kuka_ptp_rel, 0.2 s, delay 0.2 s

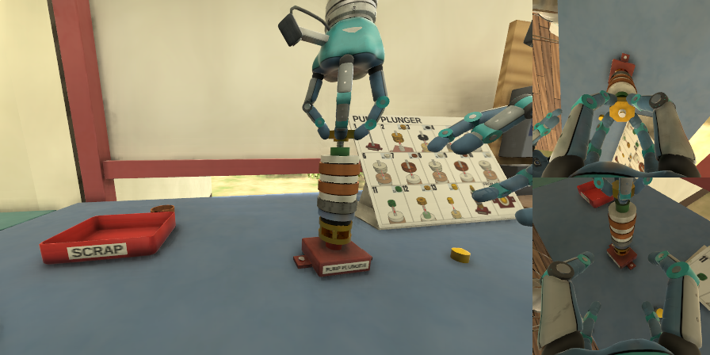R joints 75 93 -67 133 -64 33 -67, 398 -187 151, 27 72 -64, 51 -67 -54, 96, tips 0 -55 123, 55 0 123, 0 55 123, -55 0 123. L joints 129 19 -99 68 -48 81 144, 447 -53 199, 0 1 -100, 22 97 1, 27, tips 0 19 122, 17 0 122, 0 -21 123, -23 0 122. Torso joints 332. Base. Head 8 10. Camera 170 13 179, 98 14 -17, 14 -99 0

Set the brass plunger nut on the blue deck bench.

R: PTP_REL {A1 -0.03, A2 0.00, A3 0.00, A4 -0.03, A5 0.05, A6 0.00, A7 -0.07}
R: GRIP(96.0)
L: PTP_REL {A1 0.12, A2 -0.04, A3 0.09, A4 -0.30, A5 0.10, A6 0.30, A7 -0.12}
L: GRIP(12.1)
